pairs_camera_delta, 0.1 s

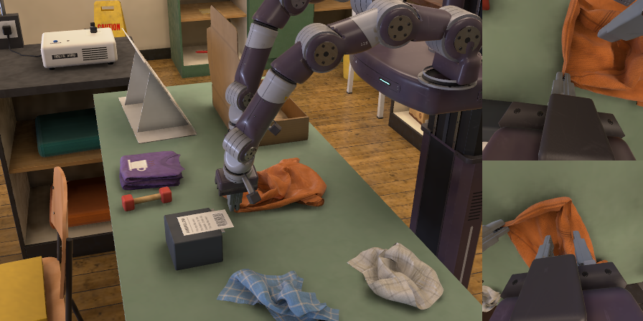R 6 34 1580, 2 88 47, -13 -46 88, 41. L -19 110 1480, -8 65 75, 96 -15 23, 3. Base. Camera 815, -1 -89 -47

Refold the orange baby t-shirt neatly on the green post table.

R: position x=+0 y=+19 z=+10 rotation rx=-0.2 ry=+0.0 rz=+0.1 | L: position x=+0 y=+0 z=+0 rotation rx=+0.0 ry=+0.0 rz=-0.1 grip=-1
